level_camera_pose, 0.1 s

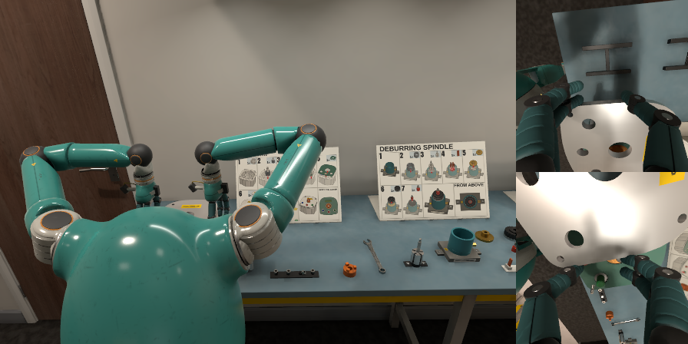R -163 636 907, 5 100 -1, 21 0 98, 52, tips 0 -35 145, 12 34 146, -12 34 147. L -388 637 919, -5 100 -1, 17 2 99, 54, tips 0 36 146, 12 -34 147, -12 -35 147. Base. Camera 828, -3 46 89, 100 6 0
R459659477505600499521500598052t500500500i500500500m500500500 L403659480495600499517502599054t500500500i500500500m500500500 B500500500

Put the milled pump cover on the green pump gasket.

R469658477503600500521499598052t500498500i500496499 L417658480498600500517501599052t500501500m500504499
